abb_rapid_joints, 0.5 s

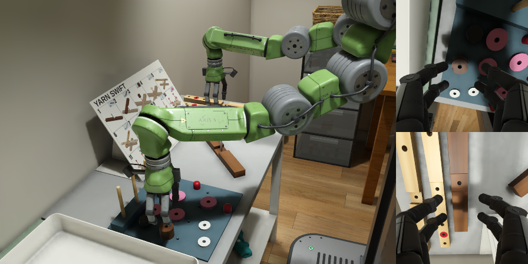R joints 2 13 47 35 40 -119 -50, 590 -211 90, -1 0 -100, 4 100 0, 59, tips 18 -39 147, 18 36 147, -18 36 147, -18 -36 147. L joints 31 8 47 42 41 -120 111, 502 453 83, 0 0 -100, 20 -98 0, 54, tips 18 39 147, 18 -31 147, -18 -31 147, -18 31 147. Torso joints 757. Base. Camera 143 1050 703, 34 -80 -49, -93 -36 -5
T_ROB_R: MoveAbsJ [1.7,13.4,47.2,35.0,40.3,-118.5,-49.6], vmax, fine, tool0;
T_ROB_R: g_MoveTo 59.0;
T_ROB_R: Set_thumb [18.4,-39.2,147.1];
T_ROB_R: Set_index [18.4,35.8,147.1];
T_ROB_R: Set_middle [-18.4,35.8,147.1];
T_ROB_R: Set_ring [-18.4,-35.8,147.1];
T_ROB_L: MoveAbsJ [31.3,8.4,47.2,41.9,41.2,-120.5,111.2], vmax, fine, tool0;
T_ROB_L: g_MoveTo 54.0;
T_ROB_L: Set_thumb [18.4,39.0,147.0];
T_ROB_L: Set_index [18.4,-31.0,146.9];
T_ROB_L: Set_middle [-18.4,-31.0,146.9];
T_ROB_L: Set_ring [-18.4,30.8,147.0];
Set_torso [757.2];
Set_base [0.0,0.0,0.0];

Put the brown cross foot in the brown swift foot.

T_ROB_R: MoveAbsJ [2.7,18.6,41.7,33.0,37.4,-113.8,-52.9], vmax, fine, tool0;
T_ROB_R: g_MoveTo 42.5;
T_ROB_R: Set_thumb [18.4,-34.2,146.4];
T_ROB_R: Set_index [18.4,33.6,146.3];
T_ROB_R: Set_middle [-18.4,33.6,146.3];
T_ROB_R: Set_ring [-18.4,-33.6,146.3];
T_ROB_L: MoveAbsJ [31.2,8.1,47.4,42.2,41.1,-120.4,111.2], vmax, fine, tool0;
T_ROB_L: g_MoveTo 31.9;
T_ROB_L: Set_thumb [18.4,23.7,144.8];
T_ROB_L: Set_index [18.4,-17.2,144.0];
T_ROB_L: Set_middle [-18.4,-17.2,144.0];
T_ROB_L: Set_ring [-18.4,18.1,144.0];
Set_base [0.1,0.0,0.0];
